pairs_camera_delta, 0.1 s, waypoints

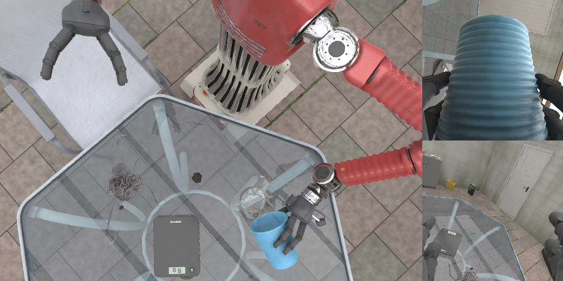R -262 -136 636, -2 100 3, -91 0 -41, 126, tips 18 -74 147, 18 74 147, -18 74 147, -18 -74 147. L 195 294 909, -63 77 3, 8 10 -99, 90, tips 18 54 147, 18 -53 147, -18 -57 147, -18 56 147. Camera 1164, -1 -8 -100

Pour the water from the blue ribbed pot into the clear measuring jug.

R: position x=-1 y=-1 z=+1 | L: position x=-4 y=-7 z=-5 rotation rx=-5.0 ry=+2.3 rz=-0.1 grip=-14 thumb thumb_x=+0 thumb_y=-37 thumb_z=-5 index index_x=+1 index_y=+54 index_z=-12 middle middle_x=+1 middle_y=+54 middle_z=-9 ring ring_x=+1 ring_y=-55 ring_z=-10
